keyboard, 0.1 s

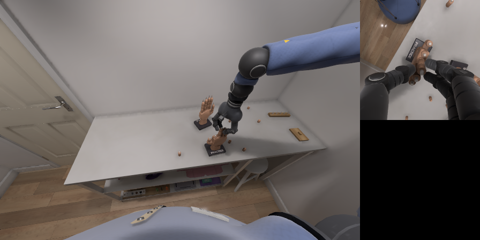R 228 521 399, -2 100 2, -62 -2 79, 17, tips 0 -21 177, 15 19 178, -15 19 179. Base. Camera 1609, 0 75 67, 100 0 0

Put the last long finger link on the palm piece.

> z3
